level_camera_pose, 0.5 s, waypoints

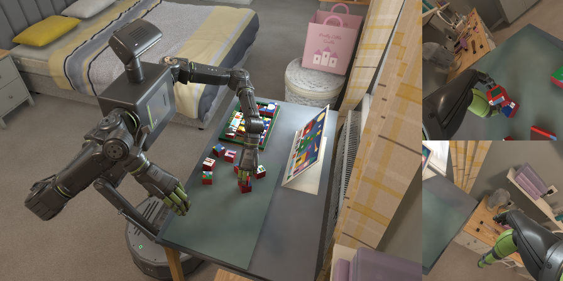R -151 732 548, 0 100 -1, 93 0 -36, 96, tips 15 -12 123, 21 106 124, 4 106 125, -13 107 122, -28 104 102. L 99 1031 885, 0 100 0, 26 0 97, 41, tips 15 -19 124, 24 -75 126, 6 -75 125, -10 -42 56, -22 -42 51. Base. Camera 1909, -3 68 73, 100 4 0
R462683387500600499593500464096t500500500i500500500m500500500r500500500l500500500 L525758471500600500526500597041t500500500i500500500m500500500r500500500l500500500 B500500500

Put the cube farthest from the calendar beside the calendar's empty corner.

R463683388500600500593500464096 L525758472500600500526499597027t501485498i499508499m500507498 B500617500
